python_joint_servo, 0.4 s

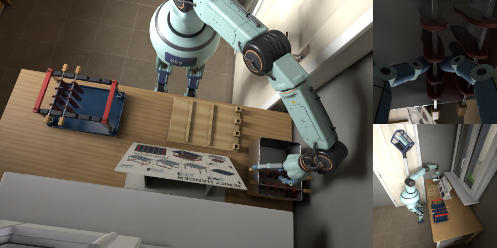R joints -43 67 38 -14 69 77, 539 453 131, 13 -9 -99, 85 -50 16, 79, tips 0 -16 147, 13 8 147, -97 56 127. Torso joints 306. Base. Camera 689 14 993, -32 6 -95, -14 99 10
arm.servo_j([-0.743, 1.175, 0.663, -0.237, 1.208, 1.351])
arm.gripper.move(0.079)
arm.move_thumb(0.000, -0.016, 0.147)
arm.move_index(0.013, 0.008, 0.147)
arm.move_middle(-0.097, 0.056, 0.127)
torso.move(0.306)
base.move(0.000, 0.000, 0.000)

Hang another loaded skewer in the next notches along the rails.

arm.servo_j([-0.743, 1.175, 0.664, -0.237, 1.206, 1.351])
arm.gripper.move(0.072)
arm.move_thumb(0.000, -0.010, 0.147)
arm.move_index(0.009, 0.006, 0.147)
arm.move_middle(-0.098, 0.056, 0.126)
